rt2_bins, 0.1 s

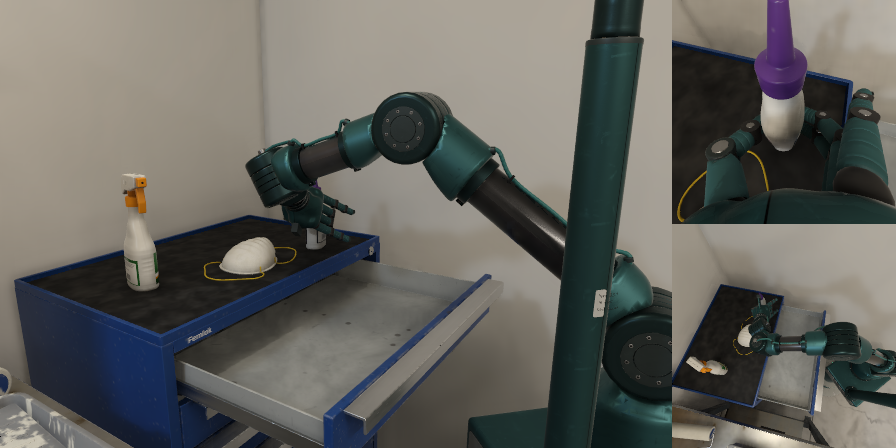R 651 380 172, 75 -37 -56, -44 -90 0, 35, tips 0 -28 144, 35 85 142, 12 26 146, -12 25 146, -35 85 143. Camera -549 557 474, 95 -18 -25, -19 -98 -1

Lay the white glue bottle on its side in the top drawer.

0 128 127 130 128 128 139 215 128 128 128 128 127 129 128 128 128 128 128 128 128 127 129
